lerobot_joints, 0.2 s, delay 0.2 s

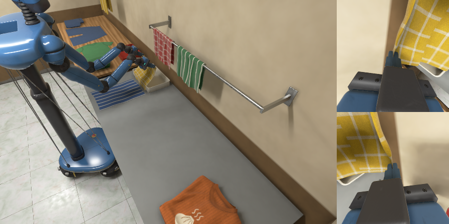R joints -18 30 86 -16 -62 -73, 757 -61 231, 83 0 -56, 56 0 83, 3. L joints -4 27 92 -4 -62 -86, 757 179 231, 83 0 -55, -55 1 -83, 3. Torso joints 677. Base. Camera 129 -1434 1133, 35 62 -70, 87 -50 -1
{"right_j1.pos": -17.5, "right_j2.pos": 30.4, "right_j3.pos": 86.0, "right_j4.pos": -16.5, "right_j5.pos": -62.5, "right_j6.pos": -72.5, "right_grip.pos": 3, "left_j1.pos": -4.4, "left_j2.pos": 26.9, "left_j3.pos": 91.7, "left_j4.pos": -4.4, "left_j5.pos": -62.5, "left_j6.pos": -85.8, "left_grip.pos": 3, "t1.pos": 676.9, "forward.pos": 0.0, "left.pos": 0.0, "turn_left.pos": 0.0}

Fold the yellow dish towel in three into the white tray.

{"right_j1.pos": -16.5, "right_j2.pos": 36.2, "right_j3.pos": 74.9, "right_j4.pos": -16.6, "right_j5.pos": -56.5, "right_j6.pos": -71.7, "right_grip.pos": 5, "left_j1.pos": -3.8, "left_j2.pos": 32.9, "left_j3.pos": 81.0, "left_j4.pos": -3.9, "left_j5.pos": -57.5, "left_j6.pos": -86.0, "left_grip.pos": 0, "t1.pos": 676.9, "forward.pos": -0.1, "left.pos": 0.0, "turn_left.pos": 0.0}
